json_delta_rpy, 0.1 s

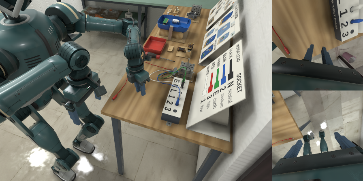R 412 -128 242, 0 0 -100, 0 -100 0, 110. L 486 146 109, 20 -1 -98, 87 -46 18, 28. Base. Camera 725 -427 730, -29 64 -71, 90 43 1

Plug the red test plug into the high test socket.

{"left": {"position": {"x": -18.4, "y": -0.7, "z": -3.1}, "rotation": {"roll": -4.8, "pitch": 2.1, "yaw": 2.3}}}
